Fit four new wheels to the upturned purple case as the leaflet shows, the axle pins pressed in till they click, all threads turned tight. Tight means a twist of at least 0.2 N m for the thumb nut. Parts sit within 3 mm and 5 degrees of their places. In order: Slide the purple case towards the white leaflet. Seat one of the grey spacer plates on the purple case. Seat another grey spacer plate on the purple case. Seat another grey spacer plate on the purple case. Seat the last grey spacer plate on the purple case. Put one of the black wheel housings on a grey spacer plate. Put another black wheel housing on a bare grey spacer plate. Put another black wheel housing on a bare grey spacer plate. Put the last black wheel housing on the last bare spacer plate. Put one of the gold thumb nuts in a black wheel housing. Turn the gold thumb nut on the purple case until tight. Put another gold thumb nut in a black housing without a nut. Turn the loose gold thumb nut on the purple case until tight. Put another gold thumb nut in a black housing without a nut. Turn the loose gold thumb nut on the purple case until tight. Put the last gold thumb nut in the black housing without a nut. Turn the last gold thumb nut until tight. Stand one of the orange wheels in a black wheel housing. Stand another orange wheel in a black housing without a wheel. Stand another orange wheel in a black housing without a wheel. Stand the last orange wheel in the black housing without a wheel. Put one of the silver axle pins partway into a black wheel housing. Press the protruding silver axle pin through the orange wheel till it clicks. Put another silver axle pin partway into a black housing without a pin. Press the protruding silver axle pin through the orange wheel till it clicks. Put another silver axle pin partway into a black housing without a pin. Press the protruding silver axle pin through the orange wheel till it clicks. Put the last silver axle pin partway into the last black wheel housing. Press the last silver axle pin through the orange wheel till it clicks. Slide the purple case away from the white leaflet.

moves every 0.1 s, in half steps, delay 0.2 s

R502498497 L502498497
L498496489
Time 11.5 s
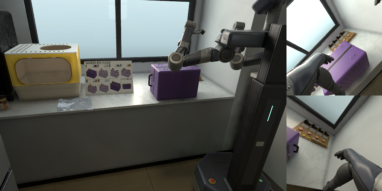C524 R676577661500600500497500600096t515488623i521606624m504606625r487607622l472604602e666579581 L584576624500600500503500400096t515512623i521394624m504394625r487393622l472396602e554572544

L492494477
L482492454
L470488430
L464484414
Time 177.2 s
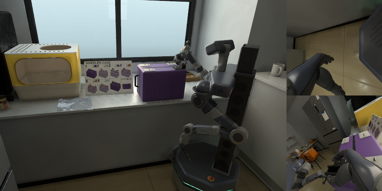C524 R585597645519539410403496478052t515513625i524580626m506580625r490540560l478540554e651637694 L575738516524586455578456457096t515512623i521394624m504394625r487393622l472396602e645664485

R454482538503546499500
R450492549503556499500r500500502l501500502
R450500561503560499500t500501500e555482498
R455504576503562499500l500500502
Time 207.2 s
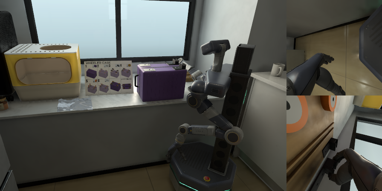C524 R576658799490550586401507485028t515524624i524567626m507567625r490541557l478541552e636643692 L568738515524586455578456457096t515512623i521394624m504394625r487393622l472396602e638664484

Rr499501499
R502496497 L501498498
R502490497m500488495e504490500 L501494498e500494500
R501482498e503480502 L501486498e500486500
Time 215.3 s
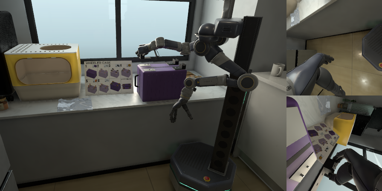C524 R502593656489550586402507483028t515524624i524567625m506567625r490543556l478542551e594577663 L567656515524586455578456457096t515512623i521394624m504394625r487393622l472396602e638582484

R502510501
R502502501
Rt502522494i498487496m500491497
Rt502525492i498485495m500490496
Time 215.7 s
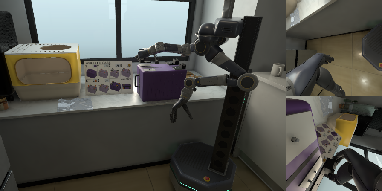C524 R502597656489550586402507483029t515524624i524567626m506567625r490543555l478542550e594578663 L567656515524586455578456457096t515512623i521394624m504394625r487393622l472396602e638581484

R503498499t502528491i497484495m500488495
hold
hold
hold
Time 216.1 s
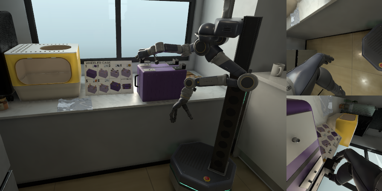C524 R502597656488550586402507483028t515524624i523567626m506567625r490543555l478542550e594578663 L567656515524586455578456457096t515512623i521394624m504394625r487393622l472396602e638581484

hold
R504500500
hold
hold
hold
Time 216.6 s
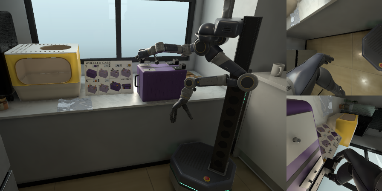C524 R502597656488550586402507483028t515524624i523567626m506567625r490543555l478542550e594578663 L567656515524586455578456457096t515512623i521394624m504394625r487393622l472396602e638581484

R503500502
R503504502501498498500
R503504502
R503502502503498499500
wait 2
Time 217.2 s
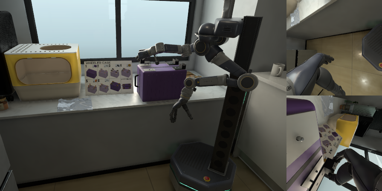C524 R502598656488550586402508482028t515524624i523567626m506567625r490543555l478542550e595579664 L567656515524586455578456457096t515512623i521394624m504394625r487393622l472396602e638581484

hold
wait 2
R503502499497500501500
R503506499
hold
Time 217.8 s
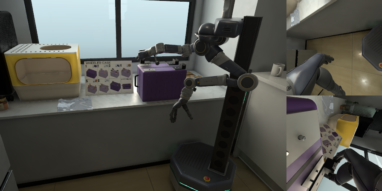C524 R502598656488550586402508481028t515524624i523567626m506567625r490543555l478542550e595579664 L567656515524586455578456457096t515512623i521394624m504394625r487393622l472396602e638581484

R502502501
R502502501499498502500
R503504499
R503502499500500500500
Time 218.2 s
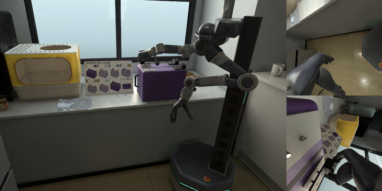C524 R502599656487550585402508480028t515524624i523567626m506567625r490543555l478542550e596580664 L567656515524586455578456457096t515512623i521394624m504394625r487393622l472396602e638581484

R503502499
hold
R503502499
hold
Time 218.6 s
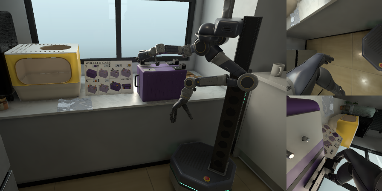C524 R502600656487550585402508481028t515524624i523567626m506567625r490543555l478542550e596580664 L567656515524586455578456457096t515512623i521394624m504394625r487393622l472396602e638581484

hold
hold
R502502501
R502506501
R503508499
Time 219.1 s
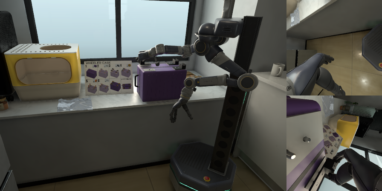C524 R502601656487550585402508480028t515524624i523567626m506567625r490543555l478542550e596580664 L567656515524586455578456457096t515512623i521394624m504394625r487393622l472396602e638581484

R503508499
R503506499
R503504499
hold
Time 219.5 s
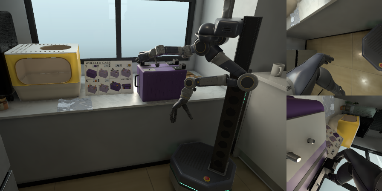C524 R502603656487550585402508481028t515524624i523567626m506567625r490543555l478542550e597581663 L567656515524586455578456457096t515512623i521394624m504394625r487393622l472396602e638581484

hold
Rt500514497i500492498m500494498
R502500501498500499500t501500500i500499500m500499500
Rt500499500i500502500m500501500
R503500499t500498500i499503500m500503500
R503496499t500497500i500504500m500504500
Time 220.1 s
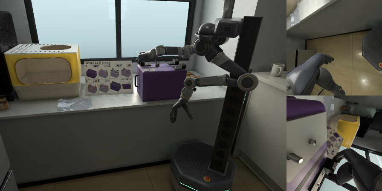C524 R502603656487551585402508480031t515522624i523568626m507568625r490543555l478542550e597581663 L567656515524586455578456457096t515512623i521394624m504394625r487393622l472396602e638581484

R502490497502500501500t500493500i500508500m500508500r500499502l500499501
R502480492t500490500i501511500m500511500r500498506l501498505
R504470489t500493500r500499504l501499504
R507460492r500497504l501498504
